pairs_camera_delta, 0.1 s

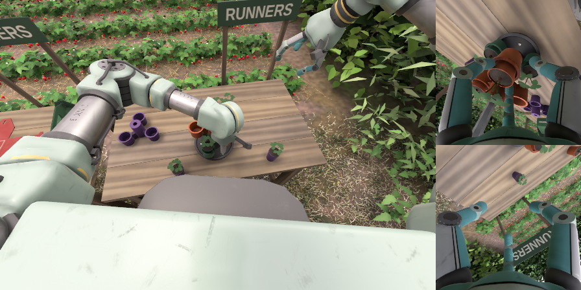R 240 -277 515, -28 14 95, -55 -84 -4, 82, tips 0 -49 147, 42 24 147, -42 24 147. L 25 -33 636, 4 12 99, -8 99 -12, 63, tips 0 49 147, 32 -16 149, -30 -15 148. Base. Camera 715, 0 -50 -87

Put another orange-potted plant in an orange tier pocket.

R: position x=+0 y=+0 z=+0 rotation rx=+0.0 ry=+0.1 rz=+0.0 grip=+1 thumb thumb_x=+0 thumb_y=+0 thumb_z=+0 index index_x=+0 index_y=+0 index_z=+0 middle middle_x=+0 middle_y=+0 middle_z=+0 | L: position x=+0 y=+1 z=+3 rotation rx=+0.0 ry=+0.0 rz=+0.0 grip=-15 thumb thumb_x=+0 thumb_y=+0 thumb_z=+0 index index_x=-9 index_y=+2 index_z=-2 middle middle_x=+8 middle_y=+2 middle_z=-2 | base forward=+0 left=+0 turn_left=+0.0
